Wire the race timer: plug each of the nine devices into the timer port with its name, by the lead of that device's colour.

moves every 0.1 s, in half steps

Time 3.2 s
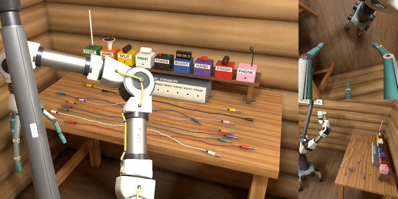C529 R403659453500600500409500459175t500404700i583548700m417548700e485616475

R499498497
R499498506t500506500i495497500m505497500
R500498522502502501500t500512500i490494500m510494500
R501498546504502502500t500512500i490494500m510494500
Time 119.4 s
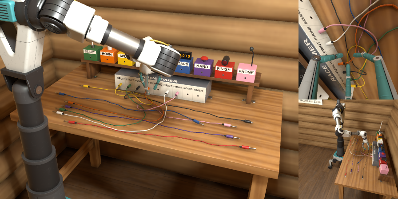C529 R491698635504593536405515472040t500474699i523513699m477513699e505613521

R367496525496468498500
R368496523496468498500
R369494526495468497500
R369496526494466499500
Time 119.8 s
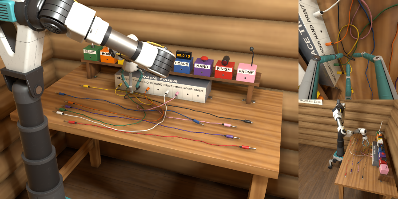C529 R468698640498594534413515453040t500474699i523513699m477513699e502618531

R369496526494466499500
R370496524496468500500
R368494523496468498500
R368496523496468498500
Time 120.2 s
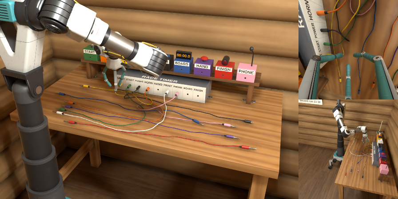C529 R444698644493595530424514436040t500474699i523513699m477513699e495623544

R369496526495466497500
R369496526494468499500
R369496526494468499500
R369494526496468498500
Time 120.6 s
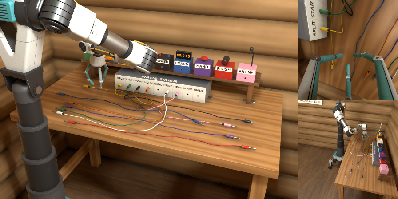C529 R421697649488596524439512422040t500474699i523513699m477513699e486626559

R367496525496468498500
R369496526496468498500
R367498525496466498500
R369504526496466498500
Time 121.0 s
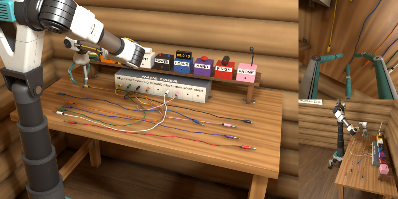C529 R398697653485597519456511411040t500474699i523513699m477513699e472627574

R372512525496468498500
R385528521496472500500
R405540518496474500500
R430548513498480499500
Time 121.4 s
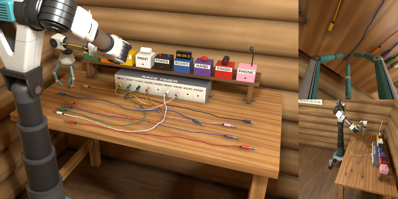C529 R377702657483598513473508404040t500474699i523513699m477513699e457627585

R455546508500488500500
R476530503500494500500
hold
R496502500
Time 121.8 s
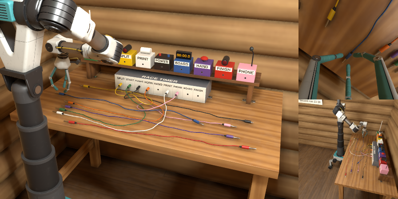C529 R372708658482598512479508403040t500474699i523513699m477513699e451628587

hold
hold
R499508497t500502500i498499500m502499500
R500518496500502500500t500504500i496498500m504498500
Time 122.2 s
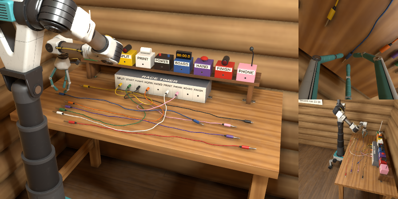C529 R372709658482598512479508403037t500475699i522512699m478513699e451628587

R502528496501504498500i496498500m504498500
R502532496503504499500t500504500i496498500m504498500
R501532498i496497499m504497499
R499528497500502500500t500513496i483490494m517490494
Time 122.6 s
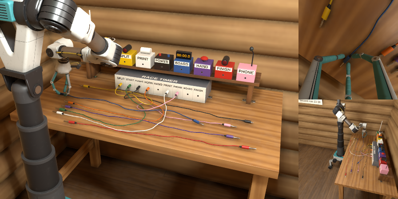C529 R372714658483598513477509403025t500480699i516509699m484509699e450631585

R499522497t500501500i498499500m502499500
R496518498i505503502m496503502
Rt500495502i510505503m491504503
R498512499500500500500t500500501i505502504m500500501
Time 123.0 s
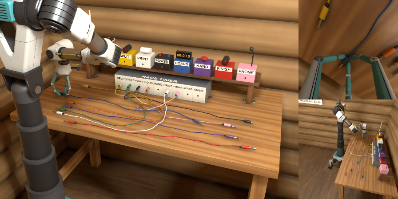C529 R372716658483598513476509403019t500481699i509506696m484510699e449631585

Rt500503501i503501504m503498501
hold
Rt500505500i502500503m505497500
Rt500506500i501500503m506496500
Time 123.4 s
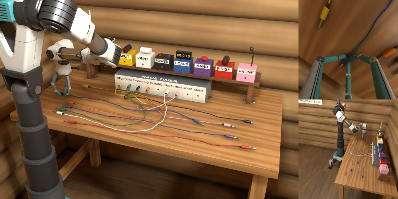C529 R372716658483598513476509403015t500483700i508506697m487508700e449631585

Rt500502499i505502502
Rm502499499
Rt500514495i490493496m516491493
Rt500526490i475486489m529484486
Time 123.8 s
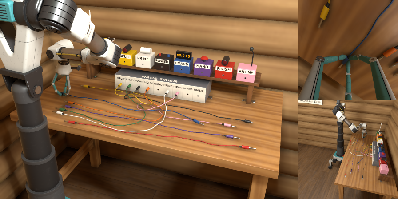C529 R372716658482598513476509403009t500485699i505505696m493506698e449631585

R500512496t500535485i465479481m539477478
Ri469478481m532478481
Rt500532486i471478482
Ri472478482m532478481
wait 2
R501496494t500529488i476479485m527479484
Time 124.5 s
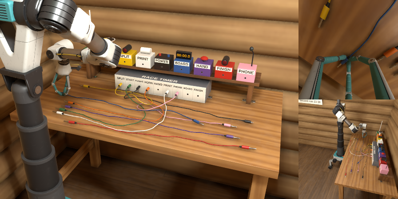C529 R372716658482597514476509403006t500486698i502505696m494505697e449632585

R501478494498502499500t500527490i479480487m524480487
R503450495498506499500t500525490i481480488m522482488
R506426497500512500500t500518495i490485494m513486494
R526412489500518500500t500517495i492486495m511488495
